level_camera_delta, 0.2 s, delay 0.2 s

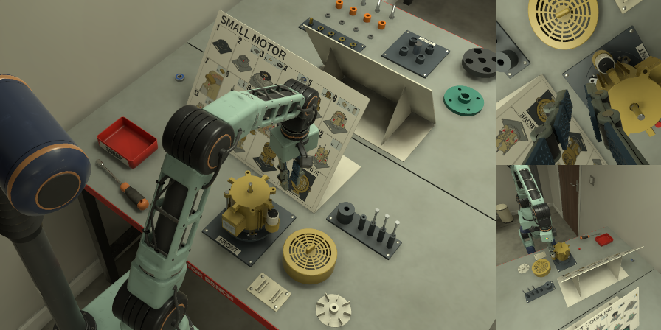R 114 1229 928, 0 100 1, -86 1 -51, 20. Base. Camera 1458, 1 78 62, 100 -1 0

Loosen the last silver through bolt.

R384506509499515501500 B500500500
